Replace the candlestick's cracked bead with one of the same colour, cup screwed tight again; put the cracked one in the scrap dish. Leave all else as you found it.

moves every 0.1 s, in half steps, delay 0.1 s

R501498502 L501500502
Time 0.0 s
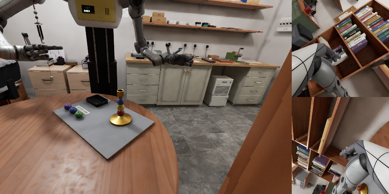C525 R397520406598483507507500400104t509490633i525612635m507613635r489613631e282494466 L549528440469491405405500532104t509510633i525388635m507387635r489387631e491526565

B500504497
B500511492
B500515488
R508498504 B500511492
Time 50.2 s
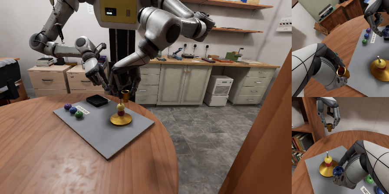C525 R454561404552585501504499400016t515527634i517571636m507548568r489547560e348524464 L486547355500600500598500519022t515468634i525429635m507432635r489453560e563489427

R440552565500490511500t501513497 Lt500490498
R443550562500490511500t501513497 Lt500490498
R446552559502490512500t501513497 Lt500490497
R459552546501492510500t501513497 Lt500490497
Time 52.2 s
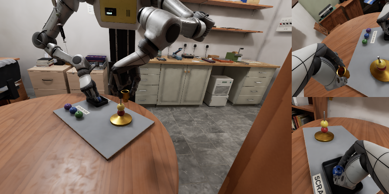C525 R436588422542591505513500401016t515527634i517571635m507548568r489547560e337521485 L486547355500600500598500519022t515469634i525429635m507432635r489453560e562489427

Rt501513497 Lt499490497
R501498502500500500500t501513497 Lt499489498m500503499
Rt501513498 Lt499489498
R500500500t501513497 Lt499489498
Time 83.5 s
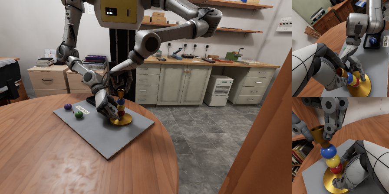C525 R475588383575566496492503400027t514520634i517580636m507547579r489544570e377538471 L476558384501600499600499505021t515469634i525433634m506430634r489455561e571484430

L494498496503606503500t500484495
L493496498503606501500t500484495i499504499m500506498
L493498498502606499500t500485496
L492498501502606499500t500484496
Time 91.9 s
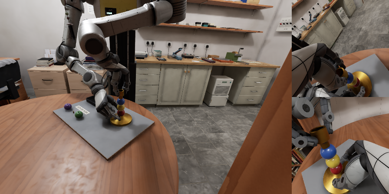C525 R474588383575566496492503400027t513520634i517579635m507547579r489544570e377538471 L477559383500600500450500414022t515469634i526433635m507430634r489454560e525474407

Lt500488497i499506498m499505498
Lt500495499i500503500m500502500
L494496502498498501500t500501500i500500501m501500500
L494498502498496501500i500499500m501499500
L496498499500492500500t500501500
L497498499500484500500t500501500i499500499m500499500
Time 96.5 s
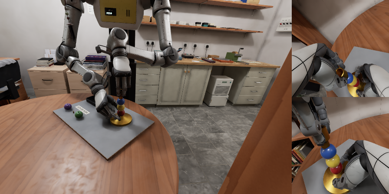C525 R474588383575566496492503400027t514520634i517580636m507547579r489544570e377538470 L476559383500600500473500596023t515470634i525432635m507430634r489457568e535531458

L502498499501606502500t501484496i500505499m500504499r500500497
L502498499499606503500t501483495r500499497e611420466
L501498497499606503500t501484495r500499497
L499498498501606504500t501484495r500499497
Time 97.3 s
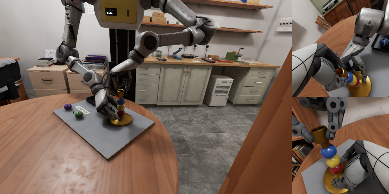C525 R474588383575567496492503400027t514520634i517580636m507547579r489544570e377538471 L476559384501600499596499527022t515469634i526433635m507430634r489455561e572492437

L497498497503602501500t501484495
L496496499503606501500t501484495i499505498m499505498
L494496500503606501500t501485495
L494496500503606501500t501485496m500505498
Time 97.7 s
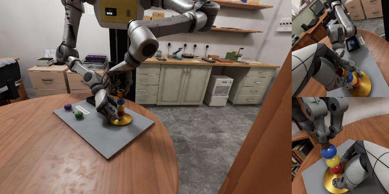C525 R474588383575566496492503400027t514520634i517580636m507547579r489544570e377538471 L477559383500600499588499453022t515469634i526432635m506430634r489453560e563479422

L494496502502606499500t501485496
L492496503501606497500t501485496e394488457
L493496505501608497500t501484496e396484462
L495496504502608499500t501485496e406486473
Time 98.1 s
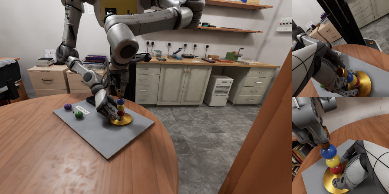C525 R474588383575566496492503400027t514520634i517580635m507547579r489544570e377538471 L477559383500600499530499405022t515469634i526432634m507430634r489453560e543478412

L495496504500606500500t501484496i499505499
L496496506499606498500t501484496
L496498506501576497500t501485496e452490491
L496498506501534497500t501484495
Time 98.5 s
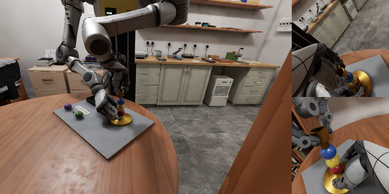C525 R474588383575566496492503400027t513520634i517579635m507547579r489544570e377538471 L476559383499600500456499410022t515469634i526431635m507431634r489453560e528475408

L499498504t501485495i498507498m500503499
Lt500485496
L499498504500502500500t500485496
L499498504500530500500t500485496
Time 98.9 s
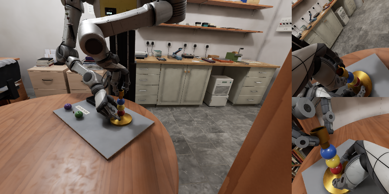C525 R474588383575566496492503400027t513520634i517579636m507547579r489544570e377538471 L476559383500600500450500413022t515469634i525431635m507431634r489453560e525474407

L499498504500570500500t500485496e473472488
L501498502497594499500t500485496e471454485
L501498502499598498500t500485496
L503498503499570498500t500485496
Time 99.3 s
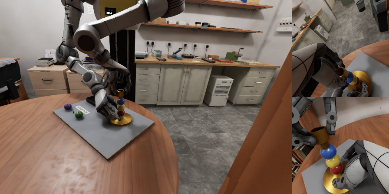C525 R474588383575566496492503400027t514520634i517580636m507547579r489544570e377538471 L476559383500600500414499449022t515468634i525430635m506431634r489453560e522469405

L503498503500532500500t500485496
Lt500485496
Lt500484495i500508498
Lt500486496i500507498
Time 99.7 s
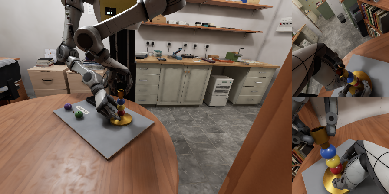C525 R474588383575566496492503400027t514520634i517580636m507547579r489544570e377538471 L476559383500600500405500469023t515469634i525431635m507430634r489453560e521467405

Lt500494498i500503499m500502499
Lt500501500i499500500m499500500
Li499499500m500499500
Li499499500
Lt500499500i500498500m500498500
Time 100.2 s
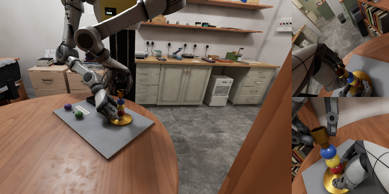C525 R474588383575566496492503400027t514520634i517580636m507547579r489544570e377538471 L476558383500600500405500469026t515472634i525430635m506430634r489453560e521467405

Lt500501500i500498500m500497500
Lt499503500i500496500m500496500
Lt499504499m500498500
Lt500503500i500497500m500499500r500501502
Lt500501500m500499501r500502505
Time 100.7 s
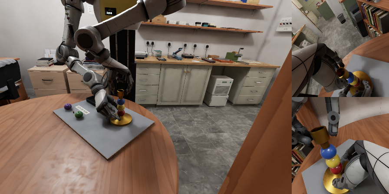C525 R474588383575566496492503400027t514520634i517580636m507547579r489544570e377538471 L476558384500600500405500469033t514474634i525426635m506426634r489453560e521467405

Li501499500m500498501r500501506
Lr500501506
Lr500501505
Lr500502504
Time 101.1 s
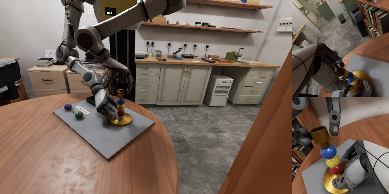C525 R474588383575566496492503400027t514520634i517580636m507547579r489544570e377538471 L476558383500600500405500470035t514475634i526424635m506424635r489455567e521467405

hold
hold
L500500500r500500501
L498500501500498500500
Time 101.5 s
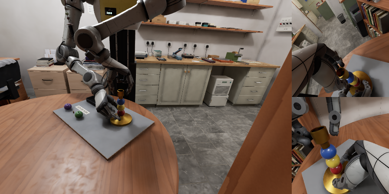C525 R474588383575566496492503400027t514520634i517580636m507547579r489544570e377538471 L476558383500600500405500469036t514475634i526424635m506424635r489457571e521467405

L498498501500496500500
L498498501500492500500
L500500500500482500500
L502500499500468500500
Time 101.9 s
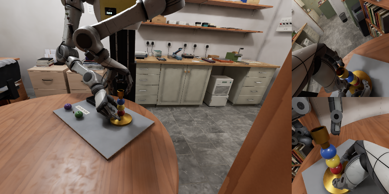C525 R474588383575566496492503400027t514520634i517580636m507547579r489544570e377538471 L475558383500600500406500465036t514475634i526424635m506424635r489457571e521467405

L502498499500440500500e499510503
L503500501500416500500
L503500501500404500500
L502500499500402500500e528514507
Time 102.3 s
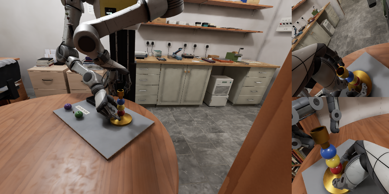C525 R474588383575566496492503400027t514520634i517580636m507547579r489544570e377538471 L476559383500600500434500425036t514475634i526424635m506424635r489457571e521470405

L503500501501402502500
L503498501501410502500
L503498501501444502500
L502498499501480502500
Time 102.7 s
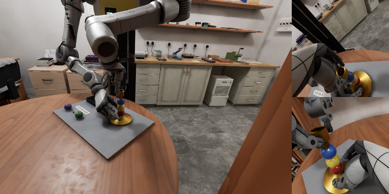C525 R474588383575566496492503400027t514520634i517580636m507547579r489544570e377538471 L476559383501600500496500400036t514475634i526424635m506424635r489457571e530473407

hold
hold
Lt500499500i500501500m501501500
L503500503500502500500t501496500i500505500m501505500
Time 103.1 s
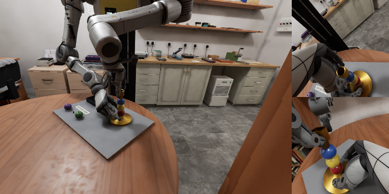C525 R474588383575566496492503400027t514520634i517580636m507547579r489544570e377538471 L476558383500600500500500400035t514475634i526424635m506424635r489457571e532473408

Lm500505500
L501498502498504501500t501496500i500505500m500505500
L499498503498506501500t500497500i500505500m500505500
L501498504500508500500t500497500i500502500m500505500
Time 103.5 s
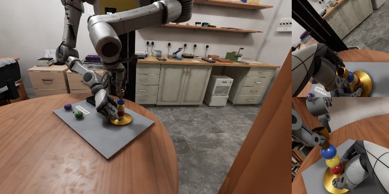C525 R474588383575566496492503400027t514520634i517580636m507547579r489544570e377538471 L476558383500600500497500400026t515471634i526429635m507429635r489457571e532473408

L501500504500518500500t499500500m500501500
L501500502500532500500t500493499i499503499m500502499r500500499
L501500502500560500500t501487497i499506499m500504498r500500497e461492492
L503500501500584500500t501488497i499506498
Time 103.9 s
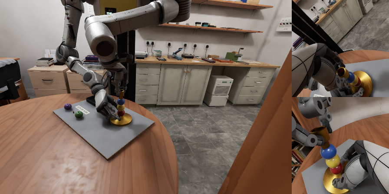C525 R474588383575566496492503400027t514520634i517580636m507547579r489544570e377538471 L476559384499600500478500402023t515470634i526430635m507432635r489457571e530473407

L503498501499594498500t501486496i499508498m500505498r500500497e459482491
L503498501499596498500t501485496i499509498m500506498r500500497
L506498498497596499500t501484495i499510497r500500497
L506498498497590499500t501484495i498511496m500505498r500499497
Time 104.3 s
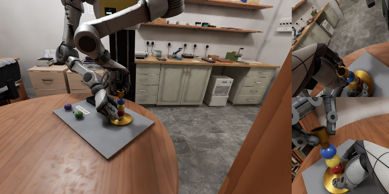C525 R474588383575566496492503400027t514520634i517580636m507547579r489544570e378538471 L476559384500600500421500439021t515469634i526430636m507434635r489457567e522470406

L504498499499558498500t501484496i498511497r500499497
L502498499500522500500t501483496r500499497
Lt501484495r500499497
Lt501484495
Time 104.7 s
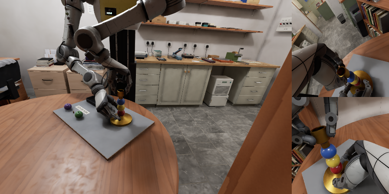C525 R475588383575566496492503400027t514521634i517580636m507547579r489544570e378538471 L476559384500600500405500470020t515468634i525430636m506434635r489455563e521467405

Lt500488497i499509498m500503499
R501506502t500499500i500502500r500500501 Lt500496499i500503499m500501499r500500501
R501504502t499495500i499506500m500500501 L501498496498496501500t500501500i500499500m500499500
R500500500t499492500i500509500 L499498496500494500500
R500498500t498491500i499508500m500500501r500500501 L499498498500492500500t500501500i500499500m500499500
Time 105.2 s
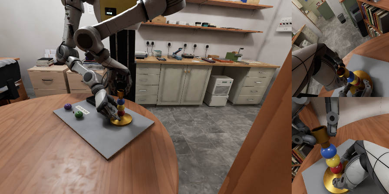C525 R475588383575566496492503400029t514520634i516584636m507547579r489544571e378538471 L476559384500600500405500469023t515470634i526428636m506433635r489455562e521467405

R501494502t499492500 L499498498498490501500t500501500m500499500
R497490503t500497500i500501500 L500494500498490501500t500503500i500498500m500497500
R487480505 L500472500t499506500i499494499m501491500r500501503e497468492
R473470503498500501500t500501500 L503448501500492500500t499509500i500491499m501487499r500501505e497436486
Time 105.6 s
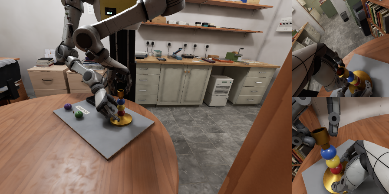C525 R474587383574567496492503400041t512511634i516590636m507547580r489544571e377538471 L476558383500600500407500464028t515472634i526426636m506429635r489455562e521468405

R448462503497500503500e440480493 L511440507502472499500t498511500i500491499m501484499r500501506e509444488
R425458503495500504500e423474497 L523446511506448498500t498511500i500491500m501489500r500501505e527468497
R411462495497504503500e422470500 L534462513510424499500t499508500i500493500m500494501e541492503
R406468484498508501500e426468500 L541478515512408498500r500500502e553504507
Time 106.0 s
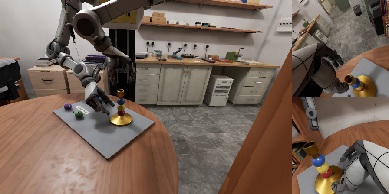C525 R461579383573568494491500400040t512512634i516590636m507547580r489544571e364534470 L479546384500600502419501441055t513485634i525414635m507412635r489457570e524457403

R403472477500510500500 L546486516512402498500t500501500e565508511
R402474475501510502500 L546488518512400498500e578506517
R403474477501510502500 L546486518512400498500e589504524
R403472477501510502500 L547486520512402498500e601512535
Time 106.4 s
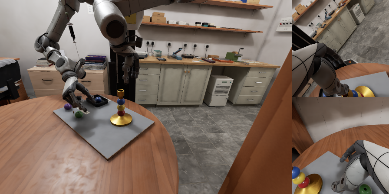C525 R439573378571569489484500401040t512512634i516590636m507547580r489544571e349527471 L488543388498600509477509403060t512487634i526411635m507411635r489456571e538457405

R404472479499510503500 L547486520512402498500e606512542
R401472477499510503500 L544488516512408498500e604500549
R400472482501510502500 L536490513508424499500
R399474489500510500500 L525492510506446500500
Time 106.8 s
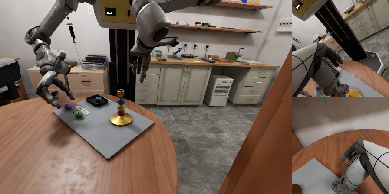C525 R418567372569570483476500403040t512512634i516590636m507547580r489544571e336518473 L497541391492599513543515411060t512487634i526411635m507411635r489456571e560457414

R397474496500510500500 L513494508504470501500
R396472500501508502500
R398474506501508502500
R398474512498506501500
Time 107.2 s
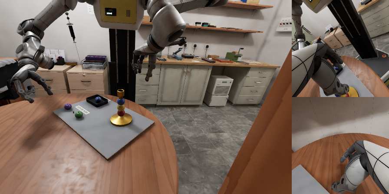C525 R395561371568571479470501405040t512512634i516590636m507547580r489544571e324508478 L499540392490599514559517421060t512487634i526411635m507411635r489456571e569456419

R400474522498506501500
R402472528500506500500e457438536
R407474530
R413476530500504500500
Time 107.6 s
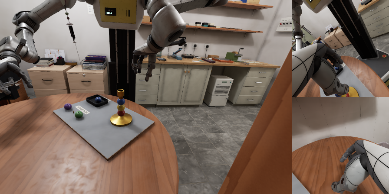C525 R373556375567571476466500406040t512512634i516590636m507547580r489544571e314496487 L499540392490599514559517421060t512487634i526411635m507411635r489456571e569456419

R428482525
R452486519500504500500
R476492510
hold
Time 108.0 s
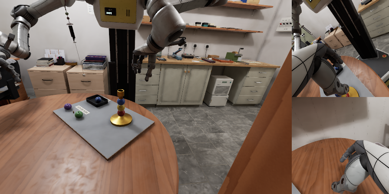C525 R359553380566571474463501407040t512512634i516590636m507547580r489544571e309487494 L499540392490599514559517421060t512487634i526411635m507411635r489456571e569456419

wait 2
L501498502
hold
L501498504
hold
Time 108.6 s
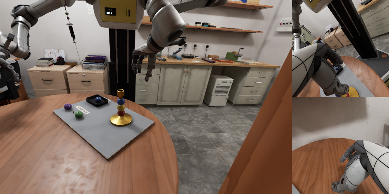C525 R359553380566571474463500407040t512512634i516590636m507547580r489544571e309486494 L499540392490599514559517421060t512487634i526411635m507411635r489456571e569456419

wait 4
L501498504
hold
hold
hold
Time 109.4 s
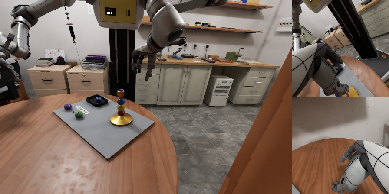C525 R359553380566571474463500407040t512512634i516590636m507547580r489544571e309486494 L499540392490599514559517421060t512487634i526411635m507411635r489456571e569456419

hold
hold
hold
hold
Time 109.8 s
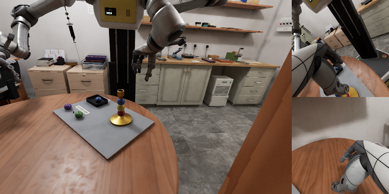C525 R359553380566571474463500407040t512512634i516590636m507547580r489544571e309486494 L499540392490599514559517421060t512487634i526411635m507411635r489456571e569456419

hold
hold
hold
hold
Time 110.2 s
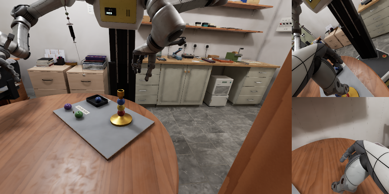C525 R359553380566571474463500407040t512512634i516590636m507547580r489544571e309486494 L499540392490599514559517421060t512487634i526411635m507411635r489456571e569456419

done
